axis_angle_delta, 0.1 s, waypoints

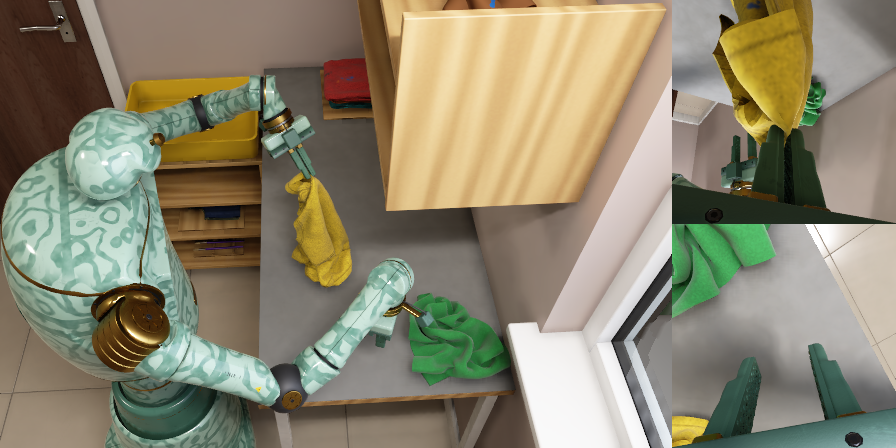R 535 -217 949, -1 0 -100, -55 -83 0, 40. L 468 146 1114, 33 -53 -78, 94 25 23, 3. Base. Camera 239 -844 2193, 18 60 -78, 96 -29 0

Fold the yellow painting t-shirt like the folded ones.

right position: 0.0 0.0 -0.1
left position: 1.3 4.3 -5.9; rotation: 0.56 0.82 -0.07 7.0; gripper: 0.0
base: 0.0 0.0 0.0
